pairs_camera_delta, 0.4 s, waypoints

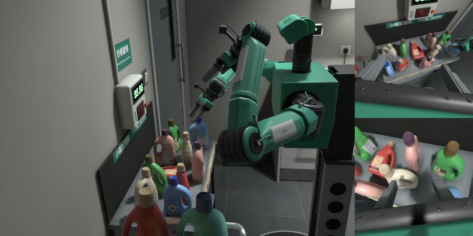R 82 -4 1704, -61 78 13, -25 -35 90, 68. L 134 -157 1159, -54 48 69, 61 -34 72, 110. Base. Camera 1716, -7 -92 -38

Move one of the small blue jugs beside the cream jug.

R: position x=+26 y=-31 z=+66 rotation rx=-1.4 ry=-26.1 rz=-11.3 | L: position x=+0 y=+0 z=+0 rotation rx=-0.1 ry=+0.0 rz=+0.0 | base forward=+0 left=+0 turn_left=+0.0
